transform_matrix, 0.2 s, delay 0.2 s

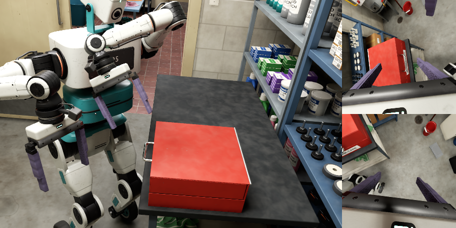R 434 -351 177, 17 3 -98, 21 -98 0, 128. L 383 -90 239, 57 14 -81, -59 -61 -53, 128. Base. Camera 1078 -620 780, -60 62 -51, 68 73 9
right matrix: 0.962 0.212 0.173 0.434 0.209 -0.977 0.033 -0.351 0.176 0.005 -0.984 0.177; gripper: 0.128
left matrix: 0.567 -0.593 0.571 0.383 -0.780 -0.609 0.142 -0.090 0.264 -0.526 -0.808 0.239; gripper: 0.128
base: 0.000 0.000 0.000

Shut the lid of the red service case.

done
